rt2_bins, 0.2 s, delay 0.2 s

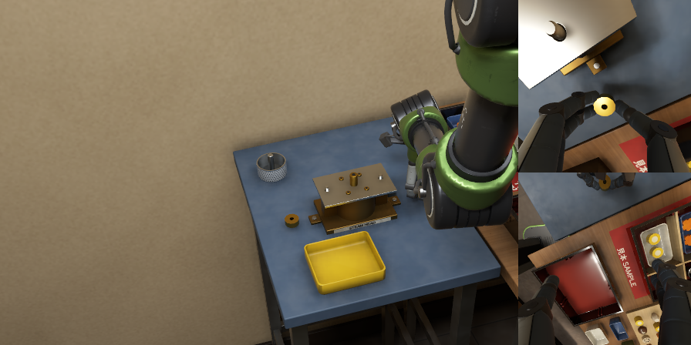R 587 71 195, 0 0 -100, 100 0 0, 126, tips 0 -75 146, 12 74 147, -12 74 147. L 604 245 37, -3 1 -100, 95 -32 -3, 20, tips 0 20 144, 12 -16 146, -12 -17 146. Base. Camera -458 371 965, 76 15 -63, 10 -99 -11

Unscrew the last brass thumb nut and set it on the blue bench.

0 128 128 128 128 128 128 0 128 128 128 128 128 128 128 128 128 128 128 128 129 127 128 218 128 136 130 128 122 130 128 119 131 128 128 128
